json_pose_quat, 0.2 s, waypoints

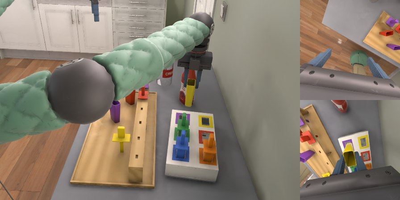R 944 -42 210, 0 0 -100, 91 -40 -1, 30. L 658 420 331, 0 0 -100, 0 -100 0, 110. Camera 576 -799 690, 23 80 -56, 97 -25 4
{"right": {"position": [0.944, -0.042, 0.210], "rotation": [0.003, -0.838, -0.546, 0.001], "gripper": 0.030}, "left": {"position": [0.658, 0.420, 0.331], "rotation": [0.000, 1.000, 0.000, -0.001], "gripper": 0.110}}

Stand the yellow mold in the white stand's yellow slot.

{"right": {"position": [0.988, -0.070, 0.192], "rotation": [0.002, -0.834, -0.552, 0.001], "gripper": 0.028}, "left": {"position": [0.658, 0.419, 0.331]}}
